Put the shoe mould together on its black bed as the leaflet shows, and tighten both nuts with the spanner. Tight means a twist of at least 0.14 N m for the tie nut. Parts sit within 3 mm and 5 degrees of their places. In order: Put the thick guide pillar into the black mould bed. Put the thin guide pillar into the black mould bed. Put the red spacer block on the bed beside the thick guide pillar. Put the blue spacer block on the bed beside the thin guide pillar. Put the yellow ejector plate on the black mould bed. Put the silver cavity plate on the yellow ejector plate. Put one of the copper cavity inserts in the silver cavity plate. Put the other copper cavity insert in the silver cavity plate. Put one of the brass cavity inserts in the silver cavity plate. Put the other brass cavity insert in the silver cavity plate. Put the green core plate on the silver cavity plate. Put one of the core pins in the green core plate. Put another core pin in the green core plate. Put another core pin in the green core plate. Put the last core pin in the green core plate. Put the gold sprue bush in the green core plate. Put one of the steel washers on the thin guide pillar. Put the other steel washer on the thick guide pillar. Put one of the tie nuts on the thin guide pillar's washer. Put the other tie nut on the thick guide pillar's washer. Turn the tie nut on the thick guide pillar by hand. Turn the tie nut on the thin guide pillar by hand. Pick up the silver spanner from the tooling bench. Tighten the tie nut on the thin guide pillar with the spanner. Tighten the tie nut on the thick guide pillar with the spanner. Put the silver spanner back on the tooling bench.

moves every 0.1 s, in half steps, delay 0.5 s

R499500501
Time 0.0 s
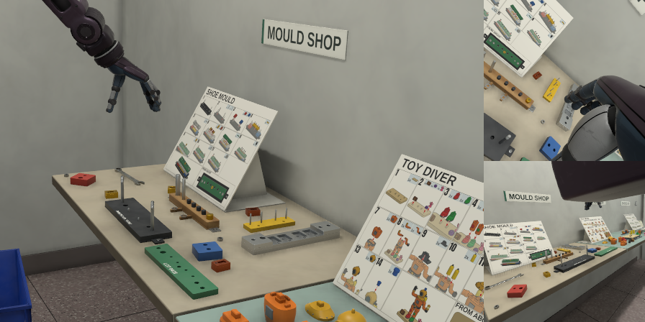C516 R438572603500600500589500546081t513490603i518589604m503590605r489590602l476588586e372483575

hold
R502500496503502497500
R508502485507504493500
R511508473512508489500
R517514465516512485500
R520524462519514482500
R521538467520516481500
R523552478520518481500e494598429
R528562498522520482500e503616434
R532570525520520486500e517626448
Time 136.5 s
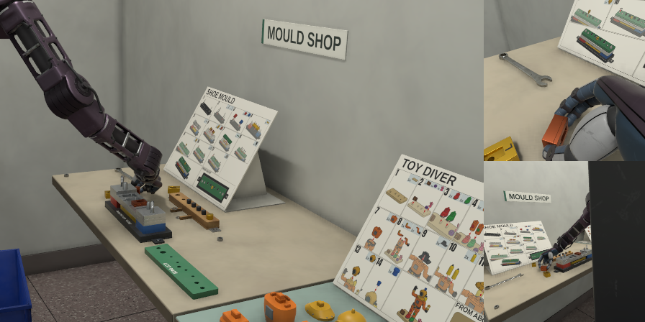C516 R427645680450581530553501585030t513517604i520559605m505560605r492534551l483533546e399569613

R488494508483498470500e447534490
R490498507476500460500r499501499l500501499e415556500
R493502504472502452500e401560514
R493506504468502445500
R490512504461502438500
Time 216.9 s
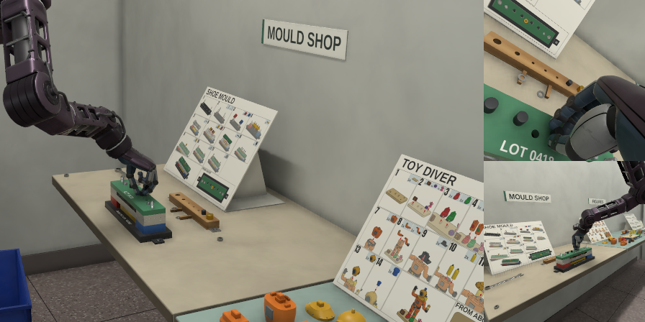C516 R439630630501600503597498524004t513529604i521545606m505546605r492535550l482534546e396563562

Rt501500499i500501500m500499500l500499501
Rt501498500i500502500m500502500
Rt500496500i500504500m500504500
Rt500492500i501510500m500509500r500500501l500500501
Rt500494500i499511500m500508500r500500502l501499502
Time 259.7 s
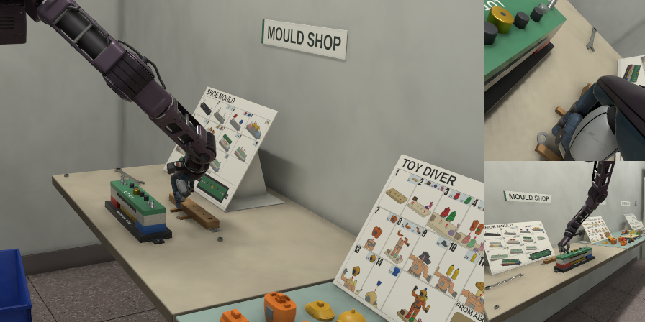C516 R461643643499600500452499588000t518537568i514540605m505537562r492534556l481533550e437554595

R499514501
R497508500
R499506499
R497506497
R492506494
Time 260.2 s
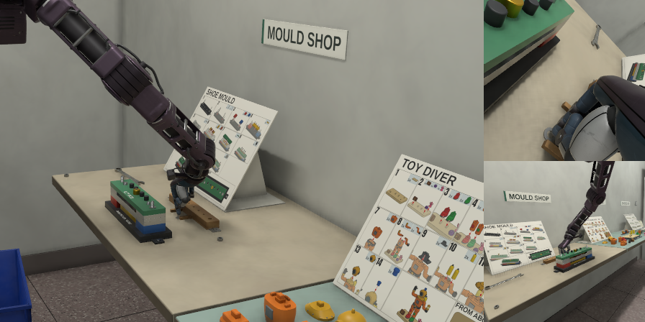C516 R461648644500600500451500587000t518537568i514540605m505537562r492534556l481533550e435558600

R482506490e501494480
R475506485i500503501
R476506487i500503501
R483506491
Ri499503501
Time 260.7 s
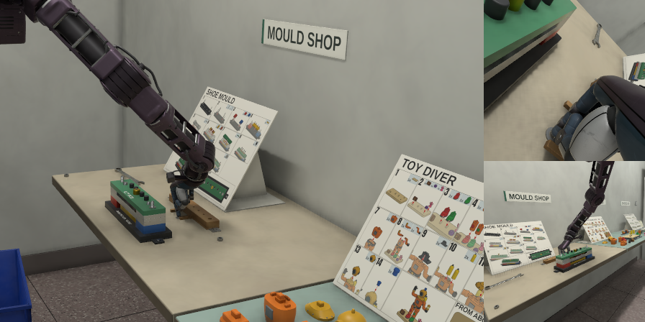C516 R461648644500600501451499587000t518537568i515539604m505537562r492534556l481533550e435558600

hold
Ri499504501
Ri499505502
R496498498
R496486498
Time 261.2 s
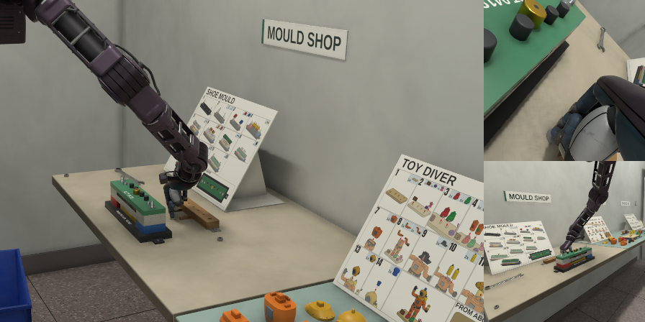C516 R457649642500600501451500587000t518537568i515537604m505537562r492534556l481533550e435557595

R497468500i499505501
R497450500i500501500
R497442500i500499500
R499442501i500501500
R499456501i500501500
hold
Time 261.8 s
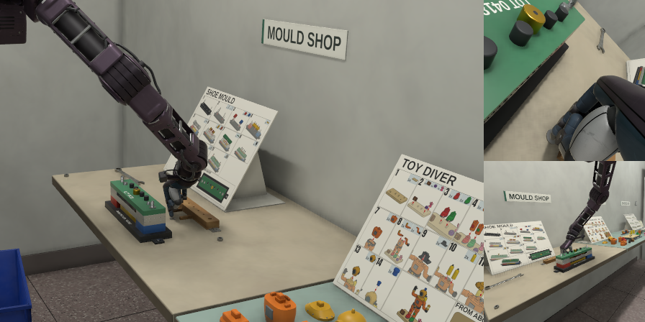C516 R457646641500600500451500587000t518537568i514541605m505537562r492534556l481533550e436554592

Ri500499500
Ri500498500
Ri500499500
R499498501i500501500
Rt500500506i499508502
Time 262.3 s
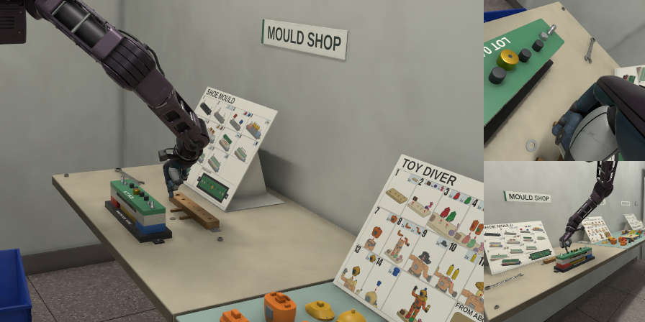C516 R457634641501600500451500587000t518537568i515540604m505537562r492534556l481533550e439546584

Rt498493524i498524504
Rt496473536i497540502
Rt496457529i499540499l501500500
Rt497461513i500529496
Rt499475500
Rt499489498
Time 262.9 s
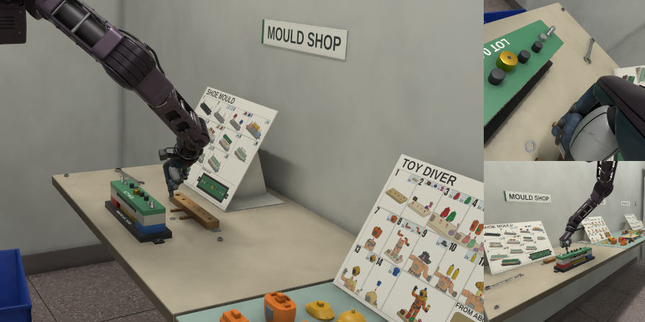C516 R457634641500600500451500587000t518537571i514542605m505537562r492534556l481533550e439546585

hold
hold
hold
R499502501t500506501i500493501
R499506501t500511499i500485494
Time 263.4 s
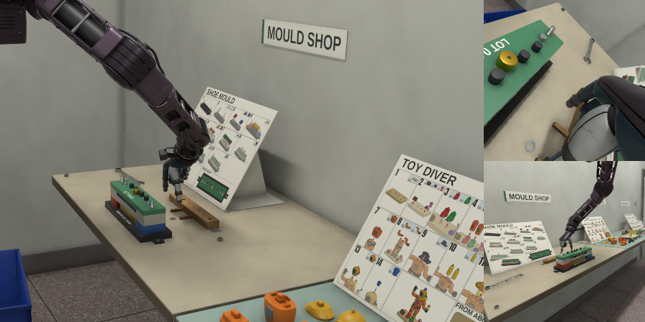C516 R457634641500600500451500587057t513492604i513588604m505537562r492534556l482533550e439546585

R499508501t500514494i500484489
R499506501t500513488i500488488
R499506501t500510488i501491492
R499508501t500511492i501490497
R499512501t501510496i501490499
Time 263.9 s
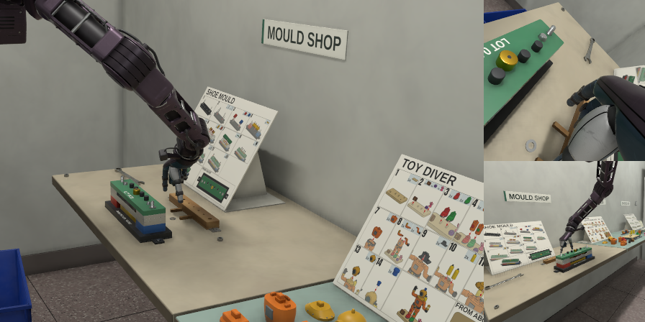C516 R457635641500600500451500587051t513495604i513581604m505537562r492534556l482533550e439547585

R499512501t501510499i500495500
R500512500t501503500i501496500
R500512500i500498500
R499514501t500499500
R497514500t500503500
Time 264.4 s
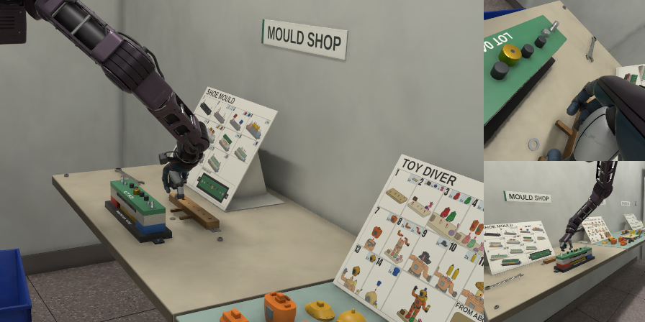C516 R457637641500600500451500587022t513514591i514562591m505537562r492534556l482533550e438549586

R497514500t500501499i501498499r500500499l500500499
R499514501t500504499i501496499m500500497r500500498l500500498
R499514501t500501500i500499500m499500500r500500499l500500499
R499512501t500503499i500498499m500500499r500500499
R499510501t500500501i499503501m500500502r500500501l500500501
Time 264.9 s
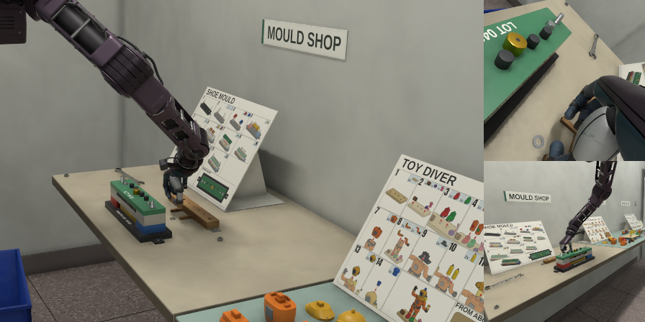C516 R457641641500600500451500587017t514518591i514558591m505537562r492534556l482533550e437551589

R499508501
Rt500499501
hold
hold
R501512501499500501500
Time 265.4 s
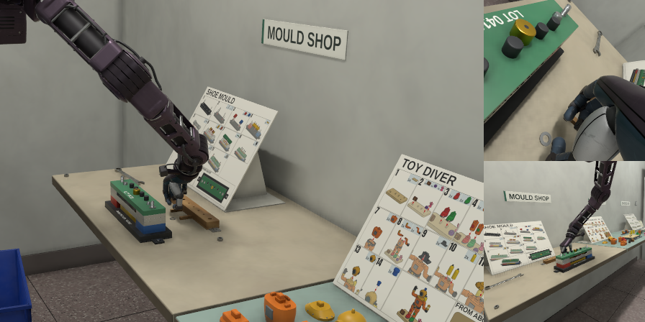C516 R457645641500600500451500587012t514522590i515556591m505537561r492533555l482533549e436554591

R504524502
R503528503
R500524503
R499518501
R497510500
R497506500
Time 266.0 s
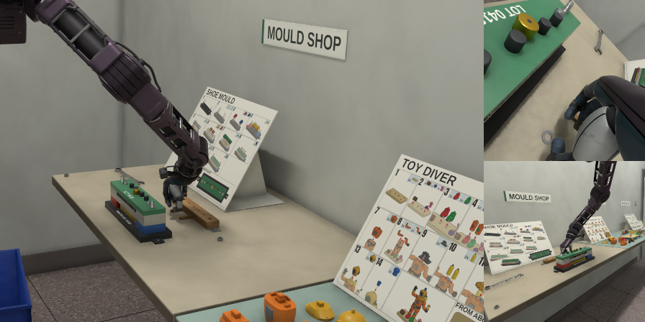C516 R457647641499600500451500587014t514521591i514558592m505537563r492533555l482533550e435557595

R497504500
hold
hold
Rt501505499i501495500
Rt501505500
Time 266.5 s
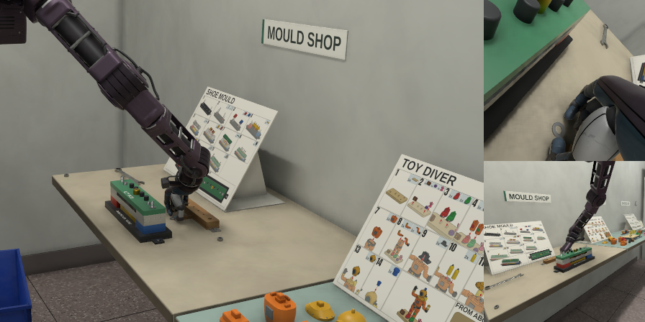C516 R458652641499600500451500587014t514521591i514558592m505537563r492533555l482533550e433560600

hold
Rt500502500i500496500
Ri500496501
Rt500501500i500496501
Rt500502500i500496501
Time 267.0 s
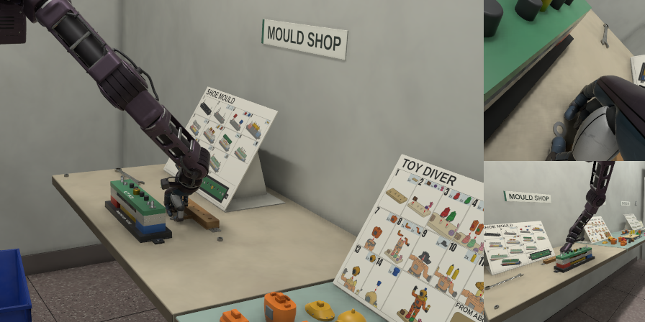C516 R458652641499600500451500587009t514524590i515555591m505537563r492533555l482533550e433560600

Rt500503500i500495500
Rt500500499i500499499
Rt501503498i501497498m500500498r500501498l501501499
R500498500m500500497r500500497l501500498
R499482501t501505498i501496498e513482482
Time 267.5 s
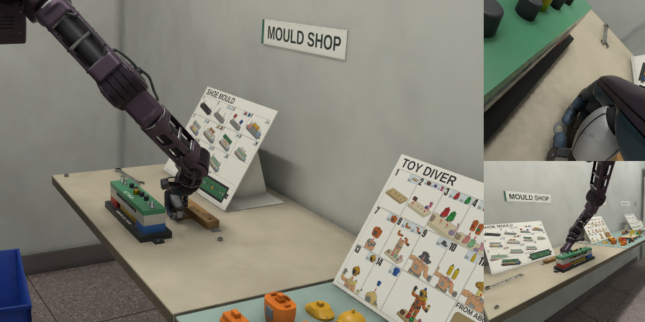C516 R457652642499600500451500587004t515526591i515550592m505537563r492533555l482533550e433560600

R497462503500502500500m500500497r500500498l500500498
R490436504500506500500r500500498l500500498
R481416507500510500500m500500497r500500498
R461408514500522500500r500500498l500500498
R443412524500534500500
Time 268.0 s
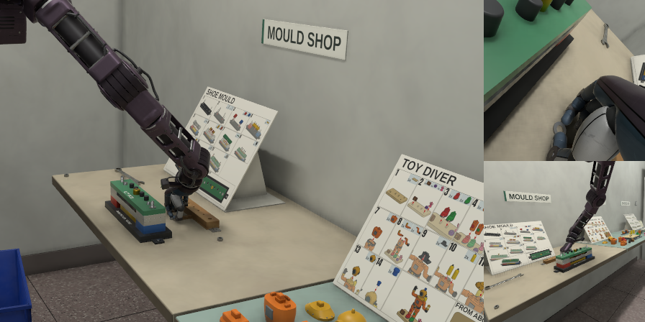C516 R458651642500600500451500587004t515526590i516550591m505537560r492534553l483533548e434559599

R440440526501534501500m500500498r500501498l500501498
R450468523501528501500
R458486517501524501500e511476498
R461488517501522501500
R460488516500522503500m500501499r499501499l500501499
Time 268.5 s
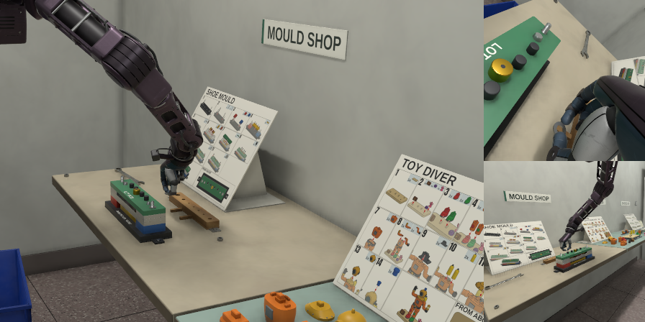C516 R451631644501600499465502594004t515526590i516550591m505537557r492534550l482533546e440542581

R456488517500522503500
R450492520501526501500
R447492522500532500500
R447492522499534499500
R448496524500534497500
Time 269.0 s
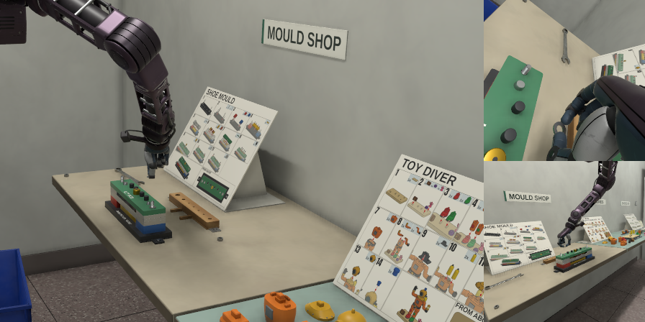C516 R440626649500600499487500599004t515526590i516550591m505537555r492535549l482534544e441536578

R453510523501534499500
R457524518501530499500
R473520512500518500500
hold
hold
